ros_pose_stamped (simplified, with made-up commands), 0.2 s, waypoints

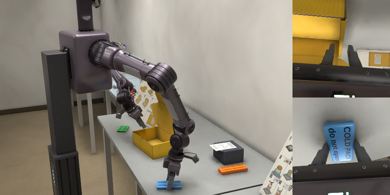R 257 -392 16, -21 11 -97, -48 -88 0, 58. L 380 127 107, 50 0 -87, 0 100 0, 30. Base. Camera -441 -1642 813, 42 87 -27, 90 -44 -4
right_pose: {position: {x: 0.2567, y: -0.3921, z: 0.0164}, orientation: {x: -0.962, y: 0.244, z: 0.116, w: 0.030}}
right_gripper: {position: 0.0577}
left_pose: {position: {x: 0.3798, y: 0.1274, z: 0.1066}, orientation: {x: -0.001, y: 0.966, z: 0.001, w: 0.257}}
left_gripper: {position: 0.0299}
base: {forward: 0.0000, left: 0.0000, turn_left: 0.000}

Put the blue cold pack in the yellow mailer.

right_pose: {position: {x: 0.2587, y: -0.3873, z: 0.0503}, orientation: {x: -0.960, y: 0.253, z: 0.113, w: 0.029}}
right_gripper: {position: 0.0557}
left_pose: {position: {x: 0.3512, y: 0.1270, z: 0.1061}, orientation: {x: -0.001, y: 0.966, z: 0.001, w: 0.257}}
base: {forward: -0.0001, left: 0.0000, turn_left: 0.000}
